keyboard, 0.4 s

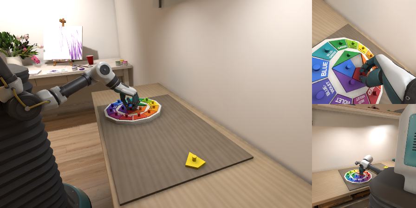R -138 361 809, 2 100 1, 96 -3 28, 6, tips 15 37 124, 23 58 126, 6 59 125, -10 40 64, -21 39 57. Base. Camera 407, -1 39 92, 100 3 0

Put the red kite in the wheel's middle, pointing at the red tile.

> r1 thumb 0 -2 0 index 0 3 0 middle 0 1 -1
